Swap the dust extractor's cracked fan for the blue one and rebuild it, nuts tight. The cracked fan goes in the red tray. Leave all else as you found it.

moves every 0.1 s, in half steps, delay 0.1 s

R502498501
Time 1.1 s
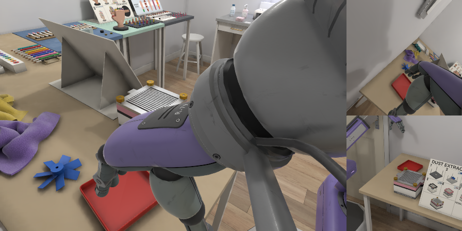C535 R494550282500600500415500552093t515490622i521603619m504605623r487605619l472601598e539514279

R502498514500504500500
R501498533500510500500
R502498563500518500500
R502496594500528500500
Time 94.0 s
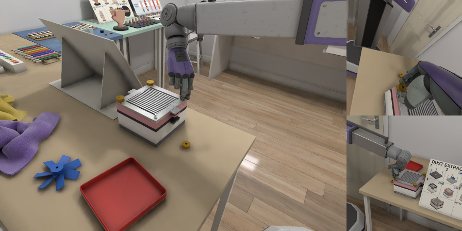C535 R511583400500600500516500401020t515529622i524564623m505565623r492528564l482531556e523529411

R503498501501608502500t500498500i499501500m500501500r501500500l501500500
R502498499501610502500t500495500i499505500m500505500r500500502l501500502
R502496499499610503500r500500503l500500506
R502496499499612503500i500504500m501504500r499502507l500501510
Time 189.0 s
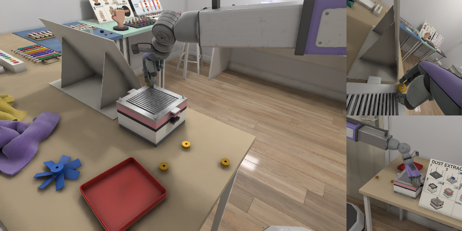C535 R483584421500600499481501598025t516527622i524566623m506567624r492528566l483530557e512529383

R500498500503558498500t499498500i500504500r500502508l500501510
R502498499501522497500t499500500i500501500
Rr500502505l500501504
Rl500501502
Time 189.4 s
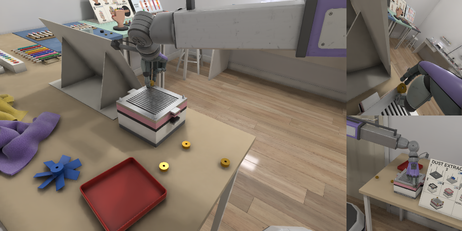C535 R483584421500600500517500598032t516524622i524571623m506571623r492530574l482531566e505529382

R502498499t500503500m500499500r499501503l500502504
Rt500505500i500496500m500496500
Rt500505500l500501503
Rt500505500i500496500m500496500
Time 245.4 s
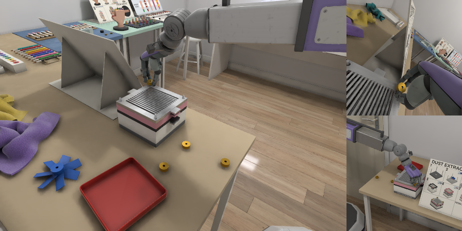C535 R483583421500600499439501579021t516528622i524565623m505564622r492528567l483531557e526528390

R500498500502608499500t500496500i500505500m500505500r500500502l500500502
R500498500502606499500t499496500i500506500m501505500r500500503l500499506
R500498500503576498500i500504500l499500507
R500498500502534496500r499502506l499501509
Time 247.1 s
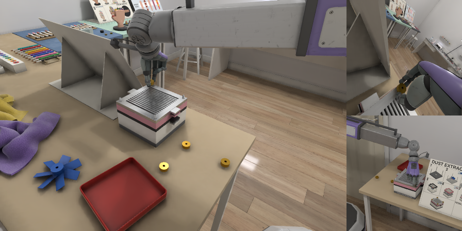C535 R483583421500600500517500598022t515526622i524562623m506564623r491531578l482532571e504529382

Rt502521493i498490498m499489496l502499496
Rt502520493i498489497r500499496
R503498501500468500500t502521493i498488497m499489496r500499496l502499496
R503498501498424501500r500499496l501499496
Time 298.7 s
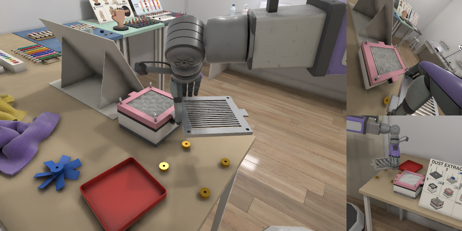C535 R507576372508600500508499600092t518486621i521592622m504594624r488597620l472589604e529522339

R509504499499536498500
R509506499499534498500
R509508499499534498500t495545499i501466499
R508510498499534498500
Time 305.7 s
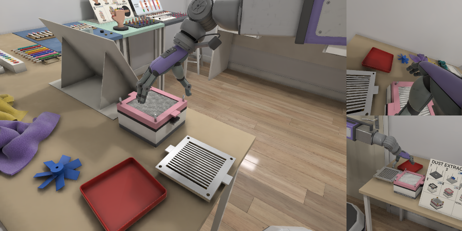C535 R497573377506599490410501457093t515480617i522613613m504615617r487615614l472611592e540520382

R495510503495454499500
R498512501497478499500
R501508502
hold
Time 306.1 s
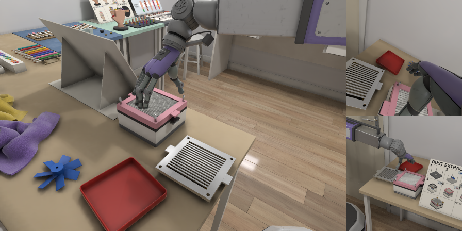C535 R496576378509599490426500433093t515480617i522613613m504615617r487615614l472611592e531523390

R503500501500500500500
hold
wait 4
R500510500
R502524499
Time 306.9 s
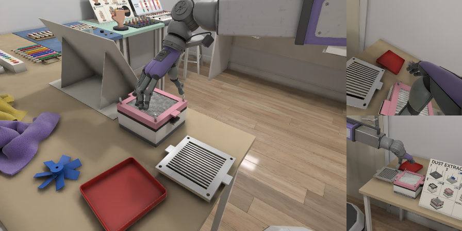C535 R496576378509599490426500433093t515480617i522613613m504615617r487615614l472611592e530523390

R502542499
R502552499
R503548501
R503538501
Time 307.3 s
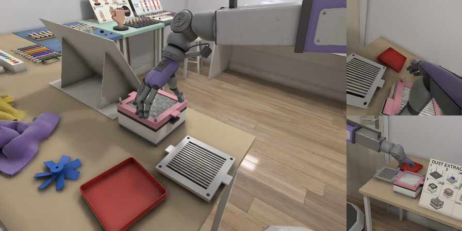C535 R496584378509599490426500433093t515480617i522613613m504615617r487615614l472611592e530530391

R503524501
R502514499
hold
hold
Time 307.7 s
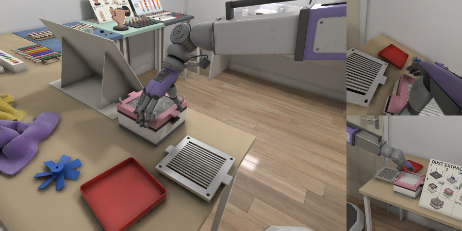C535 R496591378509599490426500433093t515480616i522613613m504615617r487615614l472611592e530536390

hold
Rt500503502i499497502m500496502r500496503l500497502
Rt500505503i499496503m500495503r500494503l500496503
Ri500496503m500495503r500494504l500495503
Ri500495503m500496503r500493504l500495504
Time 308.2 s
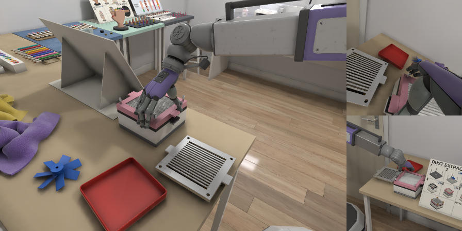C535 R496591378509599490426500433093t515483618i521610615m504611619r487611616l472608594e530536390

Ri500494504m500495503l500496503
Rt499502501i500494503m500495503r500492501l500496503
Rt499503501i500495502m500494501r500498500l500496503
Rt500504502i500495502m500494501l500496502
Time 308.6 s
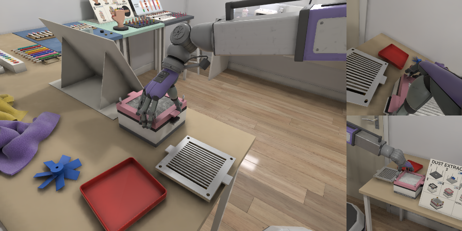C535 R496591378509599490426500433093t515485620i521605619m504606622r488606619l472603597e530536390

Rt500501500m500495500l500497502
Rm500495500
Ri500498501m500495500l499500500
Ri500496501m500495500l500499500
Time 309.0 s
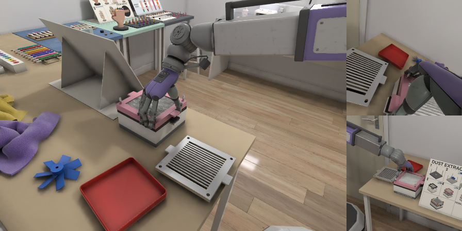C535 R496591378509599490426500433093t516486620i521598621m504598623r488605619l472599600e530536390

Ri500496501m500499500l500497502
Ri500496501l500498501
Ri500503499l500502499
Rt500520504i500493502m500493501r500496501l500501500
Rt501541502i500482502m500487500r500493502l500497501
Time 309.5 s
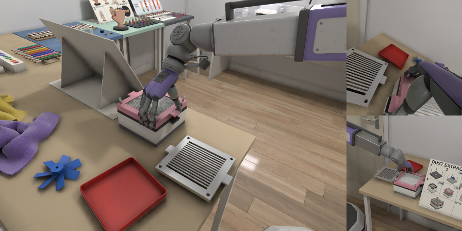C535 R496591378509599490426500433093t516486620i521597621m504598623r488605619l472598600e530536390

Rt502556497i499472502m500481500r500491502l500495503
Rr500491502
Rt502555496i499471502m500479499l500497502
Rt502555495r501491502
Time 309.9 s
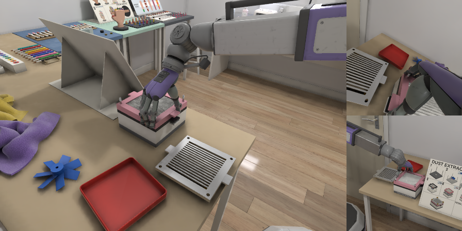C535 R496591378510599490426500433092t516490622i521596621m504598623r487603619l472594602e530536390

hold
hold
R503498501501500502500
R504496502505498504500
R505492501506496506500
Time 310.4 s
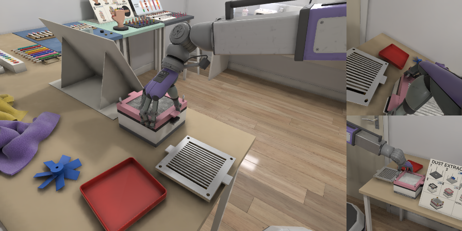C535 R496590378509599492427501432092t517490622i521595622m504597623r488602620l472592603e530535390

R507486500506496506500
R504486500t500555495
R503488501
hold
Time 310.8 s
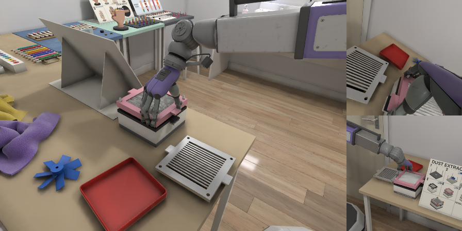C535 R497589378507600495428501431092t517489622i521595622m504597623r488602620l472592603e531533389

hold
hold
Rt499555495m501480499
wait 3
R502494499500500500500t498554495i499472501
R502490499499500498500
R500480500498500497500
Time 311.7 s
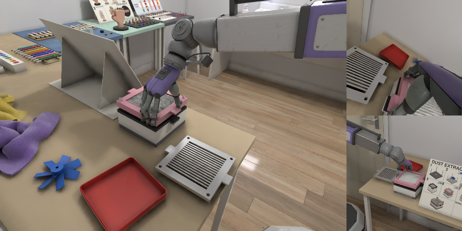C535 R497588378507600494428501431092t516490622i521595621m504597623r488602620l472592603e531532389

R501468502
R501458502
R503452501500500500500
R502452499
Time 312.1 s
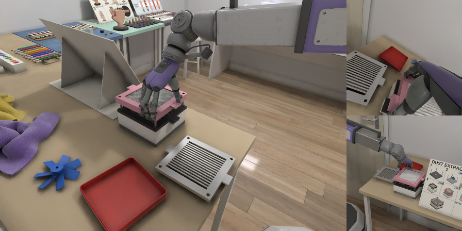C535 R496582378509599493428501431092t516490622i521595621m504597623r488602620l472592603e530528390

R502458499
R503472501
R503482501
hold
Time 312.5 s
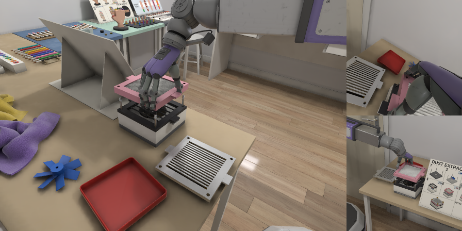C535 R496574378509599493428501431092t516490622i521595621m504597623r488602620l472592603e530521389

Rt498553495r500492502
hold
hold
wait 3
R503494501501504502500
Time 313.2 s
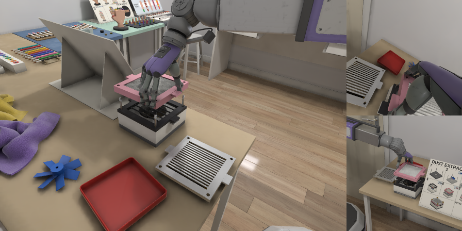C535 R497574378509599493428501431092t515490622i521595621m504597623r487602620l472592603e530521389

R503494501501508502500
R504494500503516501500
R503494498504522502500
R505496497502528503500t498552495r501491502
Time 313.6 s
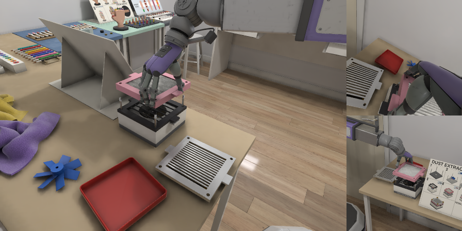C535 R497573378508599493422502437092t515490622i521595621m504597623r487602620l472592603e532520388

R508498498501534502500
R508498498500536500500
R507498496500536500500
R506498499501534502500
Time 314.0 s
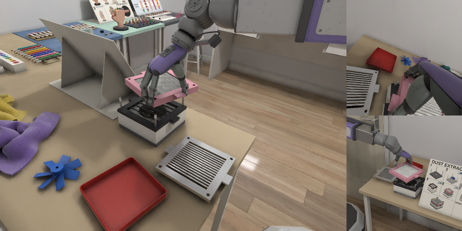C535 R498573377506599491409501458091t515490622i521595621m504597623r487602620l472592603e539520383

R506498499501534502500
R506498499501534502500
R508498498502536499500
R508498498502534499500t499551496i500471501m500479499
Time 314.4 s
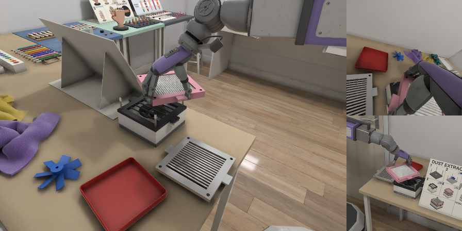C535 R498573377503599490402501482091t515490622i521595621m504597623r487602620l472592603e544520378

R507498496501534502500
R505498497501534502500
R506498499503536501500
R506498499502536499500
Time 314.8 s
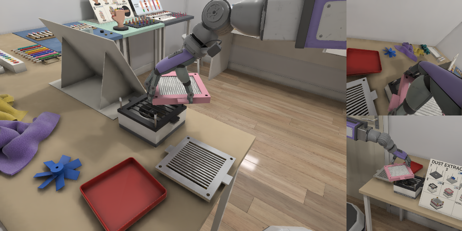C535 R499573376500600490401501512091t515490622i521595622m504597623r488602620l472592603e549520369

R507498496500534500500
R508498498500534500500
R508498498503534501500
R505498497503534501500
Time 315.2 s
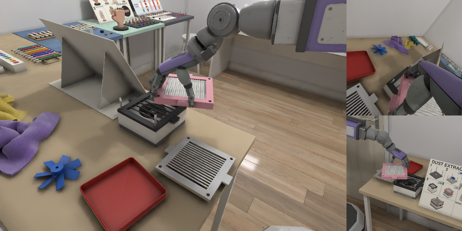C535 R500573375498599490406501534091t515490622i521595622m504597623r488602620l472592603e551520364

R505498497502534499500
R505498497502536499500
R508498498500536500500
R507500496500534500500t499550496
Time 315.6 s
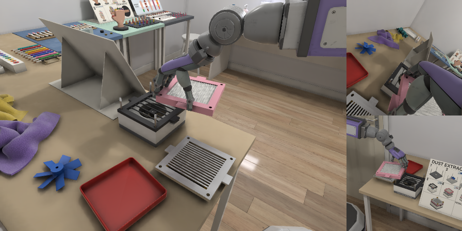C535 R501573375495600492418501557091t515490622i521595622m504597623r488602620l472592603e551520357

R506500499502534499500
R505498497502536499500
R506498499500536500500
R505498497500534500500
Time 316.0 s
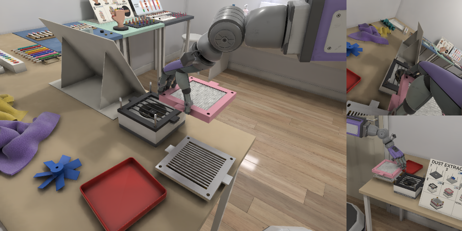C535 R502574374493599493436501577091t515490622i521595622m504597623r488602620l472592603e550520351

R506500499501534497500
R505500497501536497500
R506498499500536500500
R507498496500534500500
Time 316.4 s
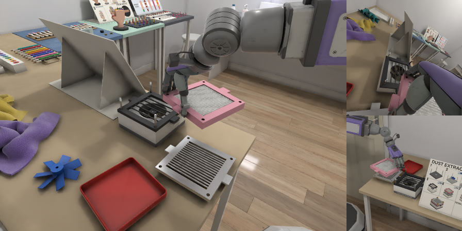C535 R503574374491599495461501592091t515490622i521595622m504597623r488602620l472592603e546520345

R507498496500534500500
R505500497500534500500
R506500499499536498500
R506498499501534497500
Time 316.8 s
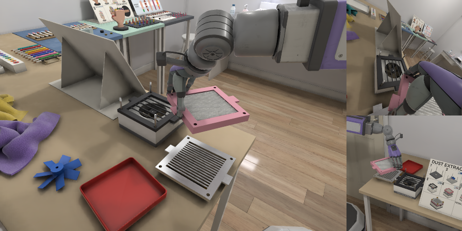C535 R504574373490599497486501599091t515490622i521595622m504597623r488602620l472592603e541520341

R505498497501534497500
R505498497500534500500
R505500497500536500500t500549496r500490502
R505498497499534498500
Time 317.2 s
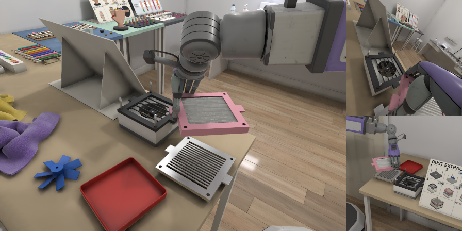C535 R505574372489599500508501600091t515490622i521595622m504597623r488602620l472592603e536521339

R506498499499534498500
R506498499499534498500
R506500499499534498500
R504500500500536500500
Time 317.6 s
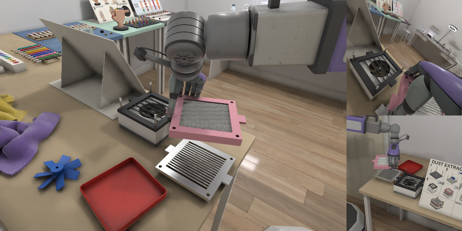C535 R506574372490599503534501594091t516490622i521595622m504597623r487601620l472592603e530521338

R503498498500536500500
R505498497499534498500
R506500499499532498500
R504500500499520498500
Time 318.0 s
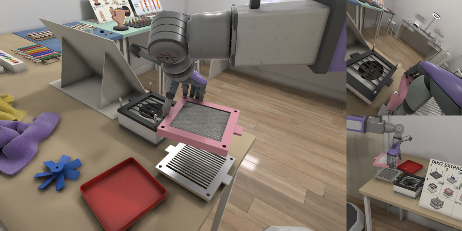C535 R506575371491599506559501580091t516490622i521595622m504597623r487601620l472592603e522521339

hold
hold
hold
R506506499498512501500
R510518496498522501500
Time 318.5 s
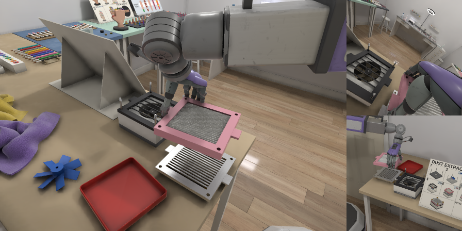C535 R506575371492600506562501579091t516490622i521595622m504597623r487601620l472592603e521522339

R512534493497520499500
R516550492499514498500t498550496i499470501m501479499r501490502
R518566491
R518574491
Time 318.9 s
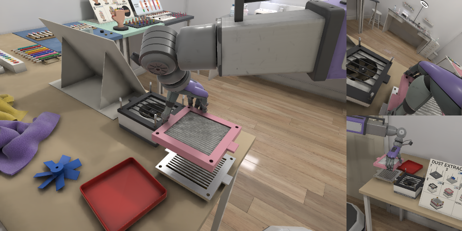C535 R509582370492600506572501569091t516490622i521595622m504597623r487601620l472592603e519528340

R514570492499500503500
R509560495500500504500
R506544499503500505500
R504530500503500505500
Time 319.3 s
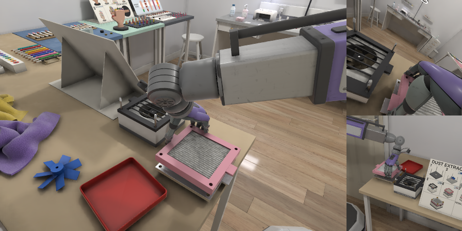C535 R511598368491599507572502569091t516490622i521595621m504597623r487601620l472592603e522540338

R504516500
R503506501
R501500502
R501498502501500502500
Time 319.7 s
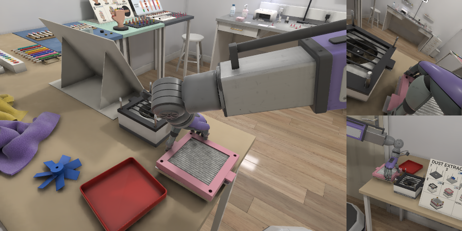C535 R511602368489599509572502569091t516490622i521595622m504597623r488601620l472592603e523545338

R503498501
Rt497550496i500470501
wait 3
R501500502t497526502i500485502m501489500r500495501
Rt501500500i499500500m499500500r499500500
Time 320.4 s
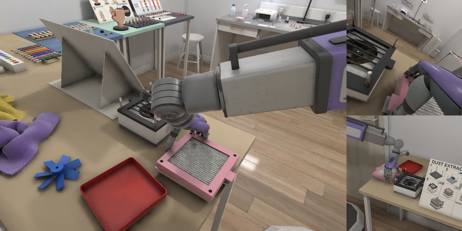C535 R511602368489599509573502569091t516490622i521595622m504597623r488602620l472592603e523545337

Rt500499500i500501500m500501500r500501500l500501500
hold
Rt500500499i501500500m500501500l500501499
Rm500501500r500499501l500502499
Rt499497497i500504499m500505500r500505499l500505498
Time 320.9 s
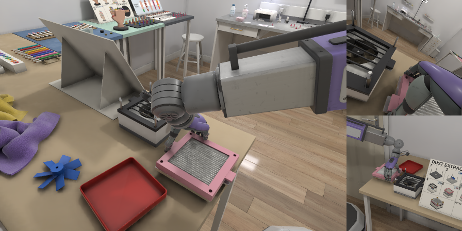C535 R511603368489599509572502569093t516486621i521597621m504599623r488604619l472593603e523545337

Rt500493495i500515493m500512497r500509496l500507496
Rt499488493i500516492m500514495r500509495l500511493
Rt498490494i500512493m500511494r500507496l499513491
Rt498495498r500505497
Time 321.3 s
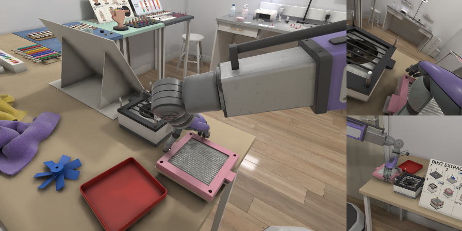C535 R511603368488599509572502569093t516479616i521612615m504612620r487612616l472603598e523545337

Rt499498499
Rr500501499l500502498
Rt501500500
hold
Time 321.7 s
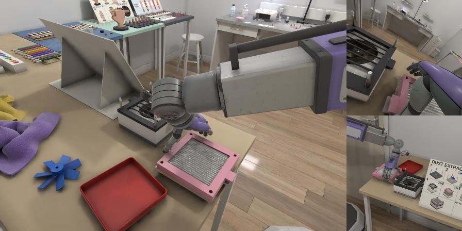C535 R511603368488599509572502569093t514478615i521614613m504615617r487616613l472610592e523545337

hold
R503496501
Rt500501500
R503490501t500502501
R501480502t500502501
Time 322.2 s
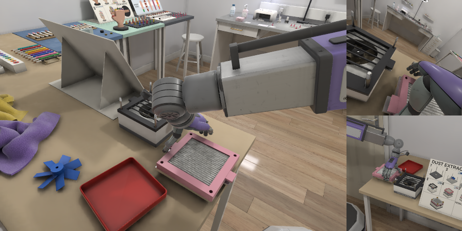C535 R511602368488599509572502569093t515478616i521614613m504615617r487615613l472611591e523545337

R499460503
R494438506
R487420510500494500500
R481412514500482500500
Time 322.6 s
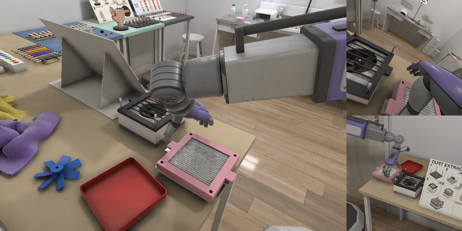C535 R510592368488599509572502569093t515479616i521614613m504615617r487615613l472611591e523538338

R478422518500462500500
R482438516500438500500
R487462513500418500500
R488478512500404500500
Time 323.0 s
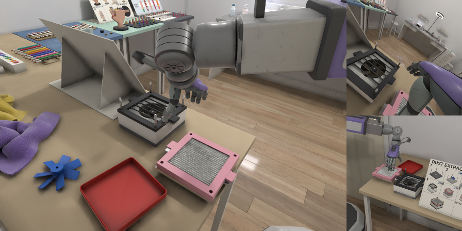C535 R505577372486599503537502593093t515479616i521614613m504615617r487615613l472611591e530523338

R490490511502398499500
R490494511503396501500
R490498511501398502500
R490500511501398502500
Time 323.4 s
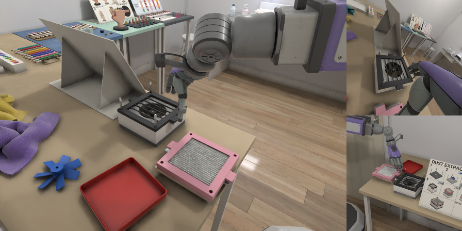C535 R503575373489599495473502596093t515479616i521614613m504615617r487615613l472611591e542521342

R490498511501400502500
R490498511501402502500
R488498512499400503500
R488498512499400503500
